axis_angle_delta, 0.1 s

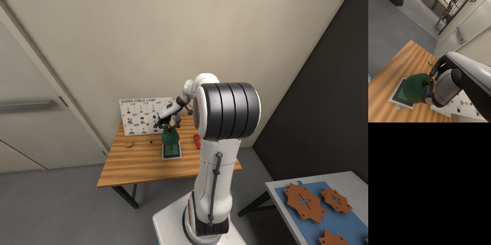R 531 -66 243, 3 0 -100, 45 89 1, 19, tips 24 38 155, 24 95 157, 9 62 105, -14 57 94, -31 56 84. Camera 13 115 797, 64 -36 -68, -49 -87 0

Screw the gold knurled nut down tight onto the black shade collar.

position: 0.0 0.2 -0.2; rotation: -0.01 0.04 1.00 22.8; gripper: 1.9; thumb: 0.0 0.0 0.0; index: 0.0 0.0 0.0; middle: 0.0 0.0 0.0; ring: 0.0 0.0 0.0; little: 0.0 0.0 0.0
